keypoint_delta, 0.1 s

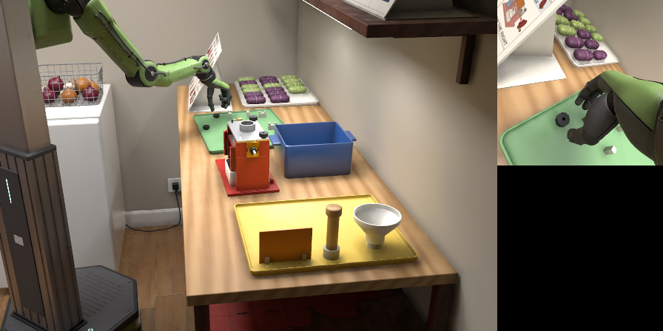R -128 703 2187, 0 100 0, 74 0 67, 44, tips 15 17 124, 24 76 125, 6 76 125, -10 40 66. Base. Camera 763, 0 40 91, 100 1 0

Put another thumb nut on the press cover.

R493505503503500500502499501t500500500i500500500m500500500r500500499
